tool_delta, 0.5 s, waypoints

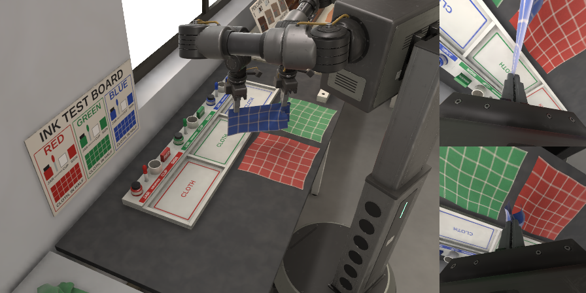R 250 911 1332, 0 100 0, 21 0 -98, 2. L 65 911 1292, 0 100 0, 21 0 -98, 2. Base. Camera 1075, 0 65 76, 100 0 0

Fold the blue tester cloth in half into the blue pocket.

R498428500513498479499 L500461500513498480499 B500500500
